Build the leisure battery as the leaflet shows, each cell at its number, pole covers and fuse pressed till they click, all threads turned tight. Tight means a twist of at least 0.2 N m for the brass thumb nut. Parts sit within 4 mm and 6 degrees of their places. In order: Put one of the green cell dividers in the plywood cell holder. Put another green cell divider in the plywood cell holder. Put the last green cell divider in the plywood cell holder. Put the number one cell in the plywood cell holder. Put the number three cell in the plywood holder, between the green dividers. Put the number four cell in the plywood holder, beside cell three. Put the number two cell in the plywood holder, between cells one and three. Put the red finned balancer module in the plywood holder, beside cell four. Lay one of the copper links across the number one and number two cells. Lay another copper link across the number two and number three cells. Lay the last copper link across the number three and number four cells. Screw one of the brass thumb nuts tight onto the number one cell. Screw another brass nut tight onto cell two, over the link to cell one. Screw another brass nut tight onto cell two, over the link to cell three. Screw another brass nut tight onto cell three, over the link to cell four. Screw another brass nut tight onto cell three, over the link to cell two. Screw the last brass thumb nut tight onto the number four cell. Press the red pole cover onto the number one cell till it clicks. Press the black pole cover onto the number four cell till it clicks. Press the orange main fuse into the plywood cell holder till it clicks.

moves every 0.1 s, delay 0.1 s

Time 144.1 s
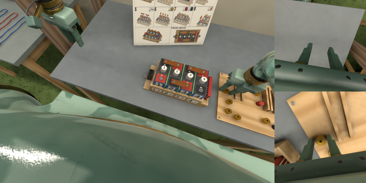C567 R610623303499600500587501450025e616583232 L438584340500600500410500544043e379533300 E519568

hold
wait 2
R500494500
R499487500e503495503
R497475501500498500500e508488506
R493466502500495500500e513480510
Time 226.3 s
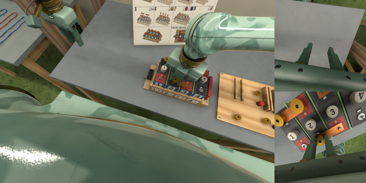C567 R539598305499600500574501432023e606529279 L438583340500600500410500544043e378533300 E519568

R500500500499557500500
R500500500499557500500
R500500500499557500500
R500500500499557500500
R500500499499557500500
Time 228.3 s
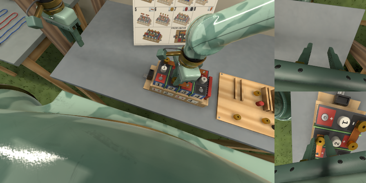C567 R539599305499600500493500600023e586494279 L438584340500600500410500544043e379533300 E519568

R500501499500500500511
hold
R500500500500497500500
R500499500500483500500
R500499500500468500500
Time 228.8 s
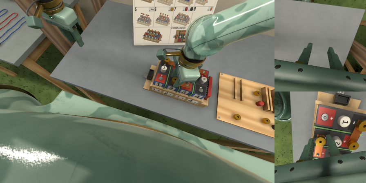C567 R539599305499600500492500600034e586494280 L438584340500600500410500544043e379533300 E519568

R500499500500455500500
R500500500500448500500
R500500500500445500500
R500500499500444500500
R500499499501444500500
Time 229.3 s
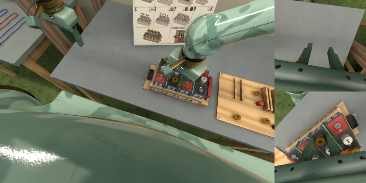C567 R539599305500600500422500563034e593503280 L438584340500600500410500544043e379533300 E519568

R500499499500444501500
R500500500500444500500
R500500500501444500500
R500500500501444500500
R500499500500444500500
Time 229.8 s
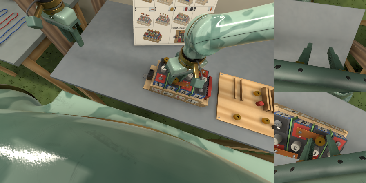C567 R539599305499600500407500464034e600512280 L438584340500600500410500544043e379533300 E519568

R500500500500444500500
R500500499500444500500
R500500499500444500500
R500499499501444500500
R500499500501445500500
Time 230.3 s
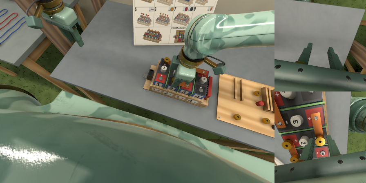C567 R539599305499600500484500401034e604522280 L438584340500600500410500544043e379533300 E519568

R500500500500444500500
R500500500500444500500
R500500499501444500500
R500500499501445500500
R500500500500444500500
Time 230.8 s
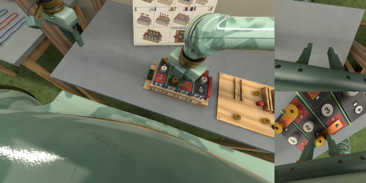C567 R540599305500600500577500436034e606530279 L438584340500600500410500544043e379533300 E519568

R500500500500444500500
R500500500501443500500
R500499499501444500500
R500499499500446500500
R500500500500456500500
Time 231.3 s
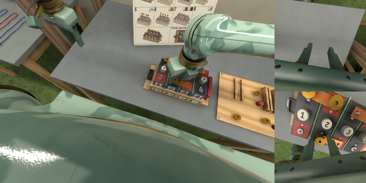C567 R540599305500600500594500534034e607538278 L438584340500600500410500544043e379533300 E519568

R500500500500467500466
R500499499500482500500
hold
hold
R500500499500503500500
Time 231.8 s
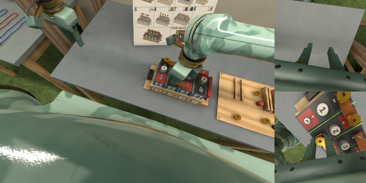C567 R540599305500600500566500575023e607542277 L438584340500600500410500544043e379533300 E519568

R500500499500516500500e501499500
R500500499500532500500
R500500499500545500500
R500500499500552500500
R500500499500555500500
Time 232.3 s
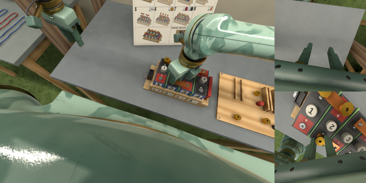C567 R540599305499600500591500542023e607539278 L438584340500600500410500544043e379533300 E519568

R500500500499555500500
R500500500499556500500
R500500500500556500500
R500500499500556500500
R500500499500556500500
